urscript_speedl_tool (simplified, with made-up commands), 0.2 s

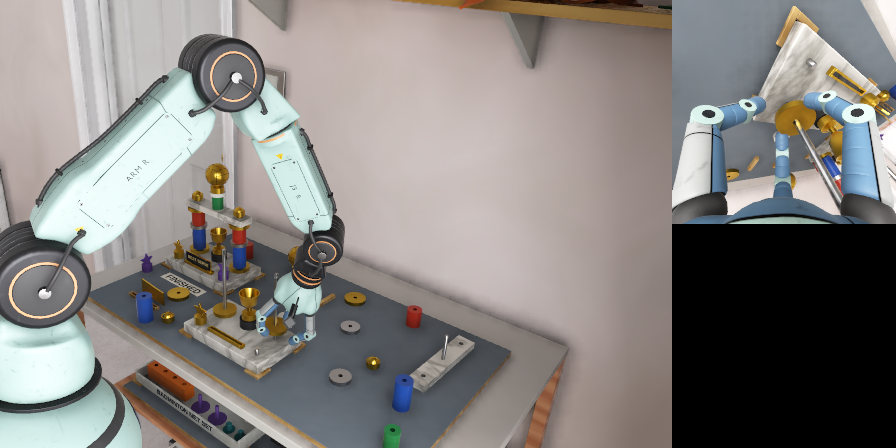R -68 682 990, -29 93 22, -74 -37 56, 51, tips 0 -32 145, 32 15 146, -30 14 146. Base. Camera 754, 3 41 91, 100 -6 0

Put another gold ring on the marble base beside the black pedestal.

speedl(in_tool([-0.001, -0.030, 0.073, 0.00, 0.00, 0.00]), a=5)
rq_move(190)
set_thumb([0.000, 0.000, 0.000])
set_index([0.000, 0.000, 0.000])
set_middle([0.000, 0.000, 0.000])
set_base([0.000, 0.000, 0.00])
